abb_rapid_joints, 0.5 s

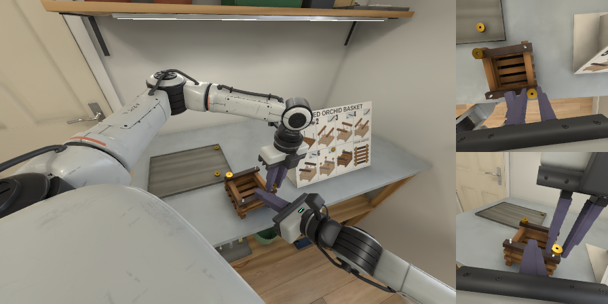R joints 70 22 -98 104 -139 16 -151, 417 184 100, 19 89 -41, 98 -21 0, 0. L joints 96 38 -99 99 94 -85 127, 469 165 112, 0 0 -100, 91 -41 0, 24. Torso joints 397. Base. Head 43 40. Camera 132 58 525, 56 52 -64, 68 -73 0
T_ROB_R: MoveAbsJ [69.8,21.8,-98.3,104.0,-139.3,15.9,-150.9], vmax, fine, tool0;
T_ROB_R: g_MoveTo 0.0;
T_ROB_L: MoveAbsJ [96.5,37.5,-98.7,98.8,94.4,-84.8,126.6], vmax, fine, tool0;
T_ROB_L: g_MoveTo 23.9;
Set_torso [396.5];
Set_base [0.0,0.0,0.0];
Set_head [43.0,40.1];

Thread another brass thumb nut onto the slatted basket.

T_ROB_R: MoveAbsJ [70.2,21.6,-98.9,103.6,-138.9,16.1,-151.0], vmax, fine, tool0;
T_ROB_L: MoveAbsJ [95.2,37.4,-99.2,98.6,93.3,-83.7,126.6], vmax, fine, tool0;
T_ROB_L: g_MoveTo 0.0;
Set_base [-0.2,0.0,0.0];
